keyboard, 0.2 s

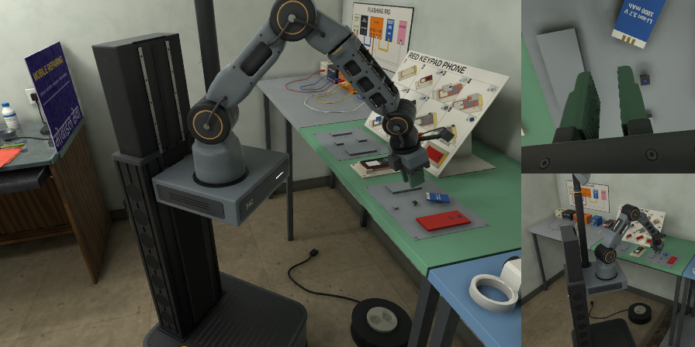R 376 480 819, 34 94 8, 22 0 -97, 20. Base. Camera 540, -3 48 88, 100 6 0

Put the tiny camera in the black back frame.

> a1 f13 s26
